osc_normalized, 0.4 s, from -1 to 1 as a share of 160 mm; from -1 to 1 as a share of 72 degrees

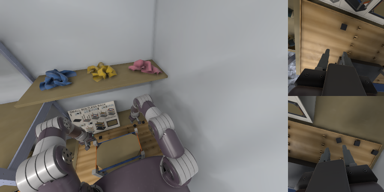R 553 -96 141, 17 9 -98, 42 -91 -1, 42. L 457 284 147, 8 -7 -99, 9 -99 8, 42. Base. Camera 23 -25 988, 68 -23 -69, -32 -95 0

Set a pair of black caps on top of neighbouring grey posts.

[0.061, -0.041, -0.383, 0.001, -0.007, 0.038, 0.11, 0.468, -0.137, -0.335, 0.058, -0.083, -0.051, 0.10, 0.000, 0.000, 0.000]
